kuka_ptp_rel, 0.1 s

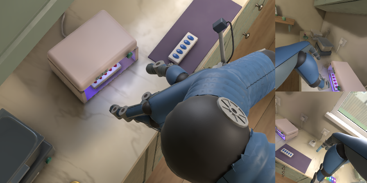R joints 159 7 -4 126 1 4 -9, 617 -320 1123, 0 0 -100, 100 0 0, 154, tips 26 -17 196, 37 167 199, 7 168 200, -22 168 194. L joints 110 3 46 112 64 92 34, 675 117 988, 72 -6 -69, -8 -100 0, 74, tips 26 -6 198, 26 -143 200, 11 -70 119, -18 -65 107. Torso joints 338. Camera 442 459 2004, 21 -31 -93, -83 -56 0

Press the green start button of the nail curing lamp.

R: PTP_REL {A1 -0.05, A2 0.01, A3 0.00, A4 -0.06, A5 0.00, A6 -0.03, A7 0.00}
L: PTP_REL {A1 0.53, A2 0.17, A3 0.33, A4 1.19, A5 0.46, A6 0.46, A7 0.56}
L: GRIP(74.9)
